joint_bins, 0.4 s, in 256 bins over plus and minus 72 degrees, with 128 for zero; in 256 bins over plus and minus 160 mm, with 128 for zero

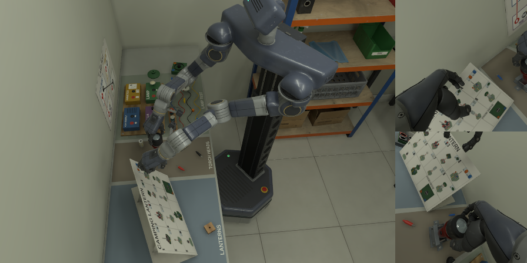R joints 60 36 -75 108 28 -78 15, 486 -189 191, -1 0 -100, 97 22 -1, 43, tips 15 7 125, 15 86 125, 7 45 69, -10 41 61, -22 39 55. L joints -45 69 58 69 -29 -85 -46, 614 -7 298, 0 0 -100, -79 62 0, 50, tips 15 -14 124, 24 -79 125, 6 -80 126, -10 -40 66, -21 -39 59. Torso joints 692. Base. Camera 871 578 1379, -38 -45 -81, -77 64 0

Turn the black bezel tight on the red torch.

123 151 134 98 200 128 35 111 128 128 128 128 128 128 128 127 130 128 127 131 128 128 130 128 128 128 128 128 128 128 134 128 128 128 128 128 128 128 128 128 128 128 128 128 128 128 128 128 128 128
